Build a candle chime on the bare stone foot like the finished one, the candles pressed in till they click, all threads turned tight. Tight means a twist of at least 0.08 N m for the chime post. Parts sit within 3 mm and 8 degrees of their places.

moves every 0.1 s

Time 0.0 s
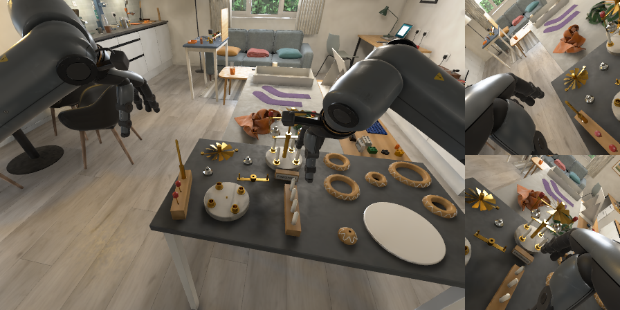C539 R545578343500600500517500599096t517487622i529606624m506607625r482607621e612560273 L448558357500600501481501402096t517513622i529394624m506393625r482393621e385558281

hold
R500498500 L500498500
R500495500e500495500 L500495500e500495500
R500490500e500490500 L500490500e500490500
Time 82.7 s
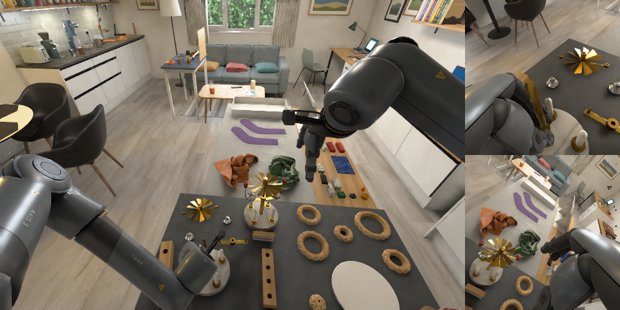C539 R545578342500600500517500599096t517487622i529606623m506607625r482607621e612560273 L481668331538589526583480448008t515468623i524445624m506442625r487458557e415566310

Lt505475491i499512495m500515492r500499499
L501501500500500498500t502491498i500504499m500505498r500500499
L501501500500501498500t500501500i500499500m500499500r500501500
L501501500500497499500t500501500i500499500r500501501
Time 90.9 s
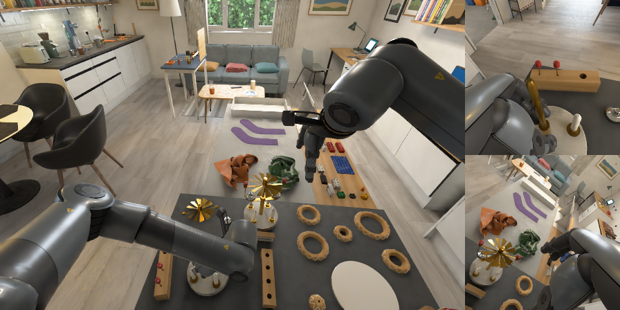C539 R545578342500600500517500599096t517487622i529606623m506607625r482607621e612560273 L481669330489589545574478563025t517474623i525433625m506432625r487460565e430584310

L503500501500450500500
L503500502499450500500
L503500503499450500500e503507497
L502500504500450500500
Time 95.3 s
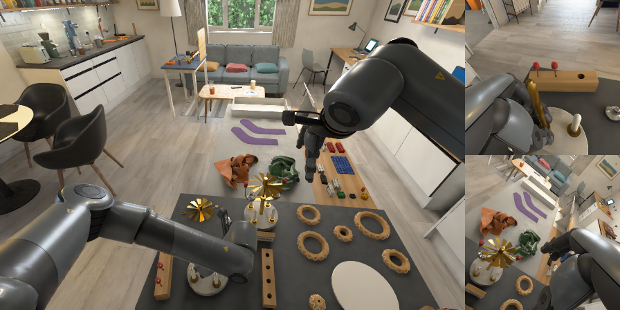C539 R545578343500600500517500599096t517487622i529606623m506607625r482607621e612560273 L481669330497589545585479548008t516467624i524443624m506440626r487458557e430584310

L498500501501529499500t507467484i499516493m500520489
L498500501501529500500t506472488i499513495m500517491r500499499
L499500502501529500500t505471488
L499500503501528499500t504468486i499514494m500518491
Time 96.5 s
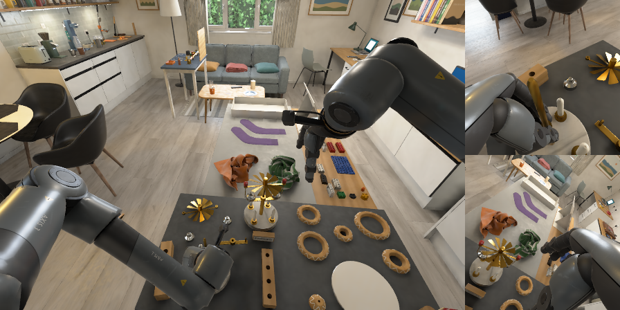C539 R545578342500600500517500599096t517487622i529606623m506607625r482607621e612560273 L481669330528589535595479476008t522468624i524443624m506443624r486457557e420573310

hold
Lt497471488i499513495m500513494
Lt498490497i500504498m500505498
L501497501t500501500i500499500m500499500
L501497501t500501500i500499500m500499500
Lt501502500i500498500m500498500
Lt501502500i500498500m500498500
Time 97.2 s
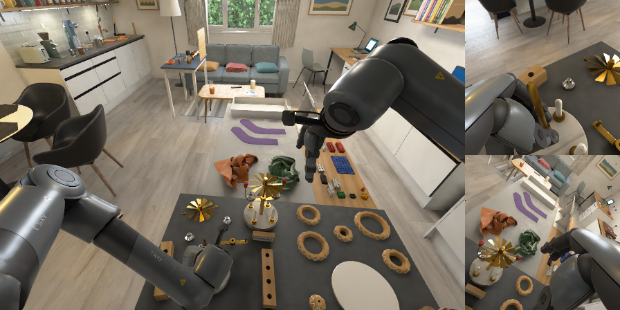C539 R545578342500600500517500599096t517487622i529606623m506607625r482607621e612560273 L481669330529589536595478476012t522470624i525441624m506440625r486457557e419572310

Lt500505500i501494500m500495500r500501501
Lt497507499i501490500m500489499r500501505
Lt496505499m500491499
Lt496503499m500495500r500501505
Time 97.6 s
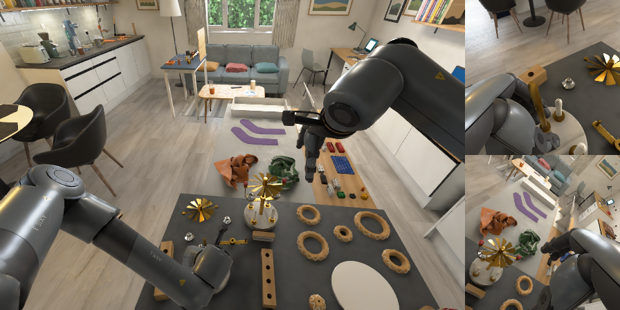C539 R545578342500600500517500599096t517487622i529606623m506607625r482607621e612560273 L481669330530588536595478476027t520476624i525433624m506431624r487458560e419572310

Lr500501505
Lt498502500i500497500m500498500
L500499500m500498500r500501504
L500498500r500501502
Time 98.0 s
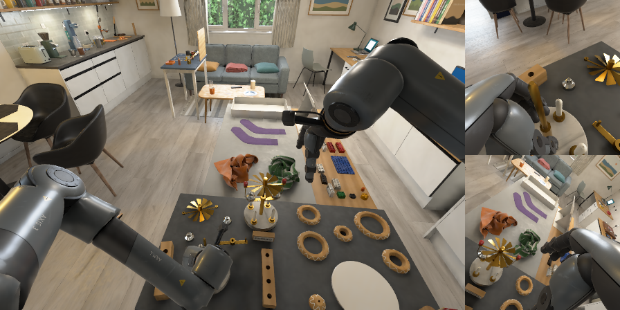C539 R545578342500600500517500599096t517487622i529606623m506607625r482607621e612560273 L481669330529588536595478476032t517477624i526429624m506429624r487459565e419572310

L500498500
hold
hold
L500485500
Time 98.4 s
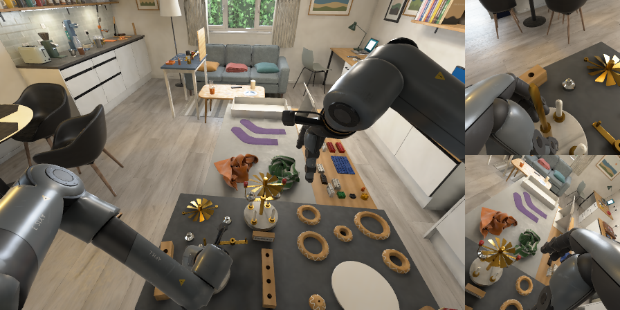C539 R545578342500600500517500599096t517487622i529606623m506607625r482607621e612560273 L481667330529589536595478476033t517478624i526428624m506429624r487460567e419572310

L500469500
L500458499
L500453499
L500451500
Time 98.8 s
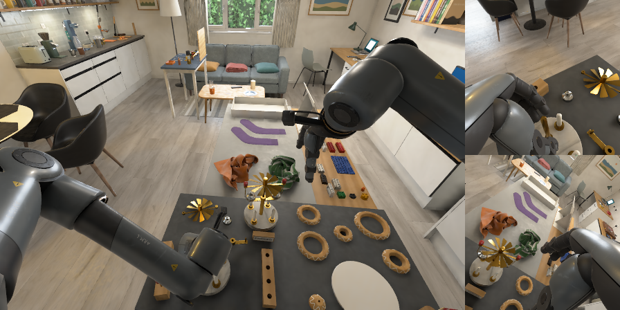C539 R545578342500600500517500599096t517487622i529606623m506607625r482607621e612560273 L481649330530588536595478476033t517478624i526428624m506429624r487460567e414562310

L500453500
L501459501
L501469501
L500484500
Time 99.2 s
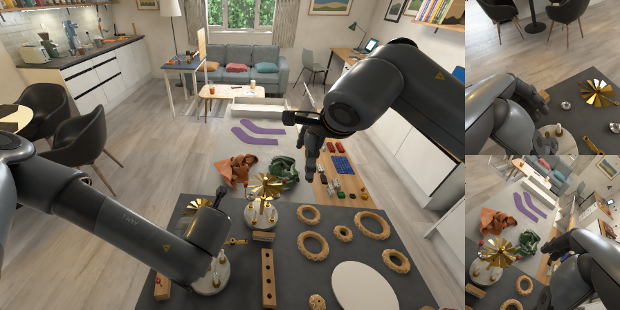C539 R545578342500600500517500599096t517487622i529606623m506607625r482607621e612560273 L481633330530588536595478476033t517478624i526428624m506429624r487460567e410552308

L500495499
hold
hold
hold
Le496509498
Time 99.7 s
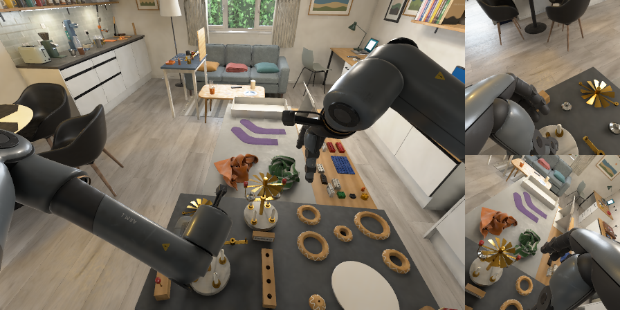C539 R545578342500600500517500599096t517487622i529606623m506607625r482607621e612560273 L481632330530588536595478476033t517478624i526428624m506429624r487460567e410551308

Le493518495
Le492522494
Le493524493
L500501500e493526492
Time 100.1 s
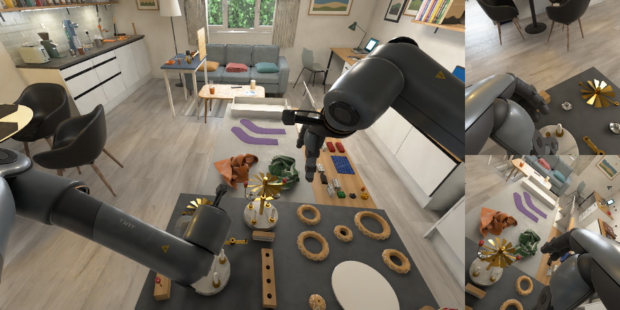C539 R545578342500600500517500599096t517487622i529606623m506607625r482607621e612560273 L481632330529589536595478476033t517478624i526428624m506429624r487460567e407560305

Le495518494
hold
hold
L502494501500495500500t500503500i500497500m500497500e506496505
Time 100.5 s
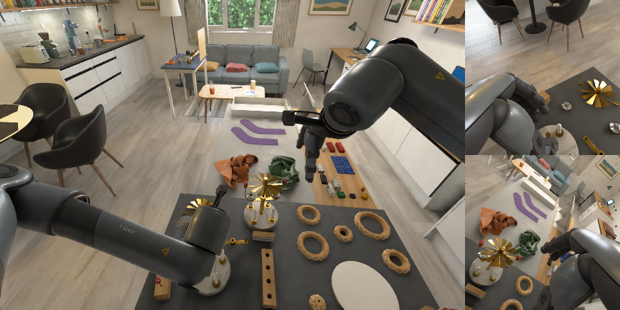C539 R545578342500600500517500599096t517487622i529606623m506607625r482607621e612560273 L481633330529588536595478476033t517478624i526428624m506429624r487460567e406565304

L503489502500490501500e514490511
L504491502500487501500e516487513
L504496503500485501500e519490513
L504498503499485501500e518489512
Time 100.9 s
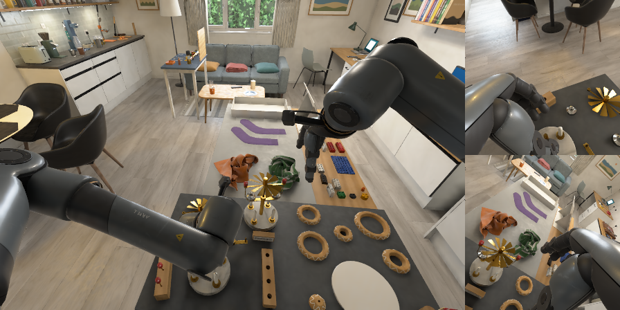C539 R545578342500600500517500599096t517487622i529606623m506607625r482607621e612560273 L482629331521589541598479494038t517481624i526425624m506426624r487460567e412560309

L504499503499485501500e518490511
L503500504500484501500e521489511
L504501505500483501500e523489511
L506501505499480501500e525488511
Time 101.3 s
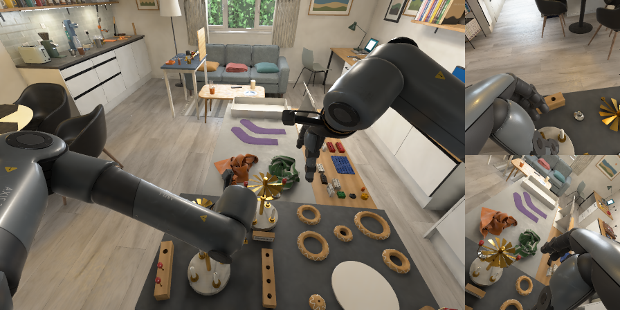C539 R545578342500600500517500599096t517487622i529606623m506607625r482607621e612560273 L483629333510589544596481518039t517481624i526425624m506426624r487460567e421555313

Re500500500 L507503505498476501500e527487510
L507504507498472501500e530483509
L508505508498469502500e530490508
L509506509498466501500e526501506
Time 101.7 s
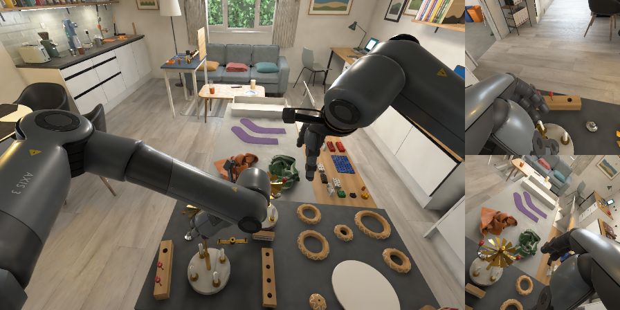C539 R545577342500600500517500599096t517487622i529606623m506607625r482607621e612559273 L486631336490590541581484556039t517481624i526425624m506426624r487460567e434550317

L509509510498464501500
L508511510497463501500
L508510511497463500500
L508511511498463499500
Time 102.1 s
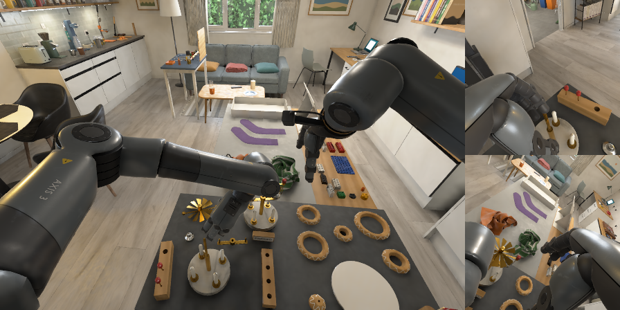C539 R545578342500600500517500599096t517487622i529606623m506607625r482607621e612560273 L489635340469592526539488591039t517481624i526425624m506426624r487460567e442557319

L507512511498463499500e510514500
L507512511498463499500e510513500
L507512512498463499500e507513499
L506513512498463498500
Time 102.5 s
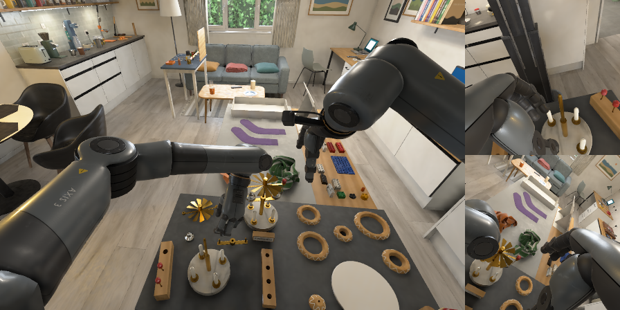C539 R545578342500600500517500599096t517487622i529606623m506607625r482607621e612560273 L492641344462592502484492598039t517481624i526425624m506426624r487460567e446563318

L505514511499463498500
L504515511499463498500
L504515511499463498500
L505516511499463497500
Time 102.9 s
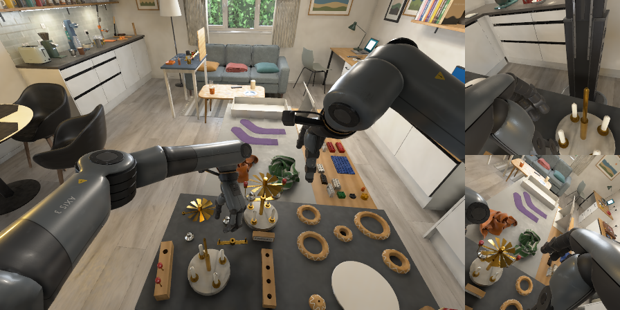C539 R545578342500600500517500599096t517487622i529606623m506607625r482607621e612560273 L495647348470593479433495574039t517481624i526425624m506426624r487460567e443569317

L505517510500463497500
L503517510500463497500
L503518510501463497500e470505493
L504520509501463497500e470503492
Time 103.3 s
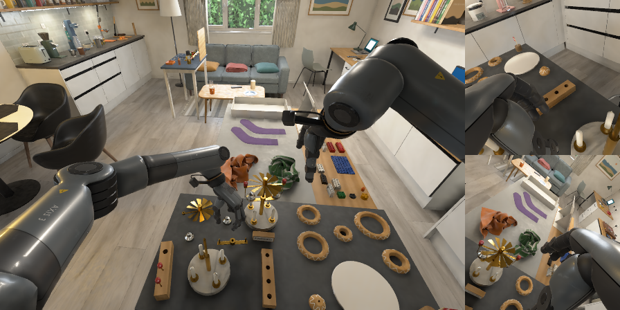C539 R545578342500600500517500599096t517487622i529606623m506607625r482607621e612560273 L498655352489593466404499527039t517481624i526425624m506426624r487460567e433573314

L504521508501463498500
L504523508502463498500
L504526507503463497500
L504531506503464498500e484501493
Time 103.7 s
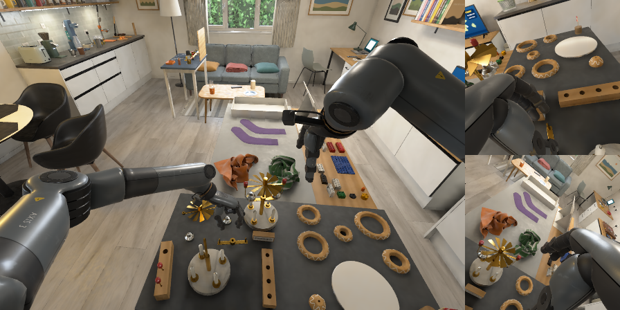C539 R545578342500600500517500599096t517487622i529606623m506607625r482607621e612560273 L501664356512594467404502471039t517481624i526425624m506426624r487460567e421575310

L504535506502466498500e497498499
L503532504502475498500e504501501
L502527501502486499500
L501517499
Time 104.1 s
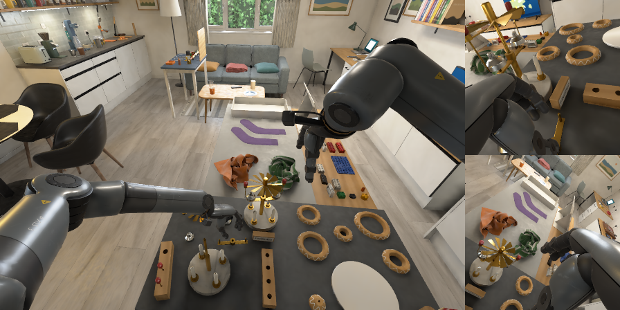C539 R545578342500600500517500599096t517487622i529606623m506607625r482607621e612560273 L502678359525593475422504437039t517481624i526425624m506426624r487460567e422577310

L501506499501499500500
hold
hold
L500508499
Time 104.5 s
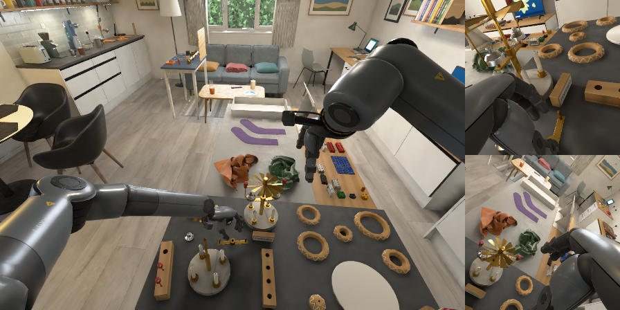C539 R545578342500600500517500599096t517487622i529606623m506607625r482607621e612560273 L503680359526594476423505436039t517481624i526425624m506426624r487460567e423578310

L500516499
L500521499500500501500
L500522500501500501500
L500520500
